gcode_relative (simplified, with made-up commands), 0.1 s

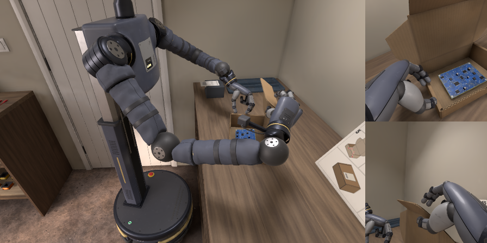R 598 -147 1109, -6 94 -33, 54 31 78, 31, tips 15 24 124, 23 70 126, 7 70 125, -10 40 66, -22 39 59. L 518 64 949, 2 -47 -88, -99 10 -7, 34, tips 16 -18 124, 23 -67 125, 6 -68 125, -10 -41 60, -22 -40 55. Base. Camera 442 -782 1439, -20 81 -55, 98 21 -5

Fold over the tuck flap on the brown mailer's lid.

T1 G91 G1 X1.0 Y-14.2 Z3.5 A-0.3 B2.2 C-1.5 S31.9
T2 G91 G1 X0.2 Y4.0 Z6.3 A0.0 B0.0 C0.0 S30.5
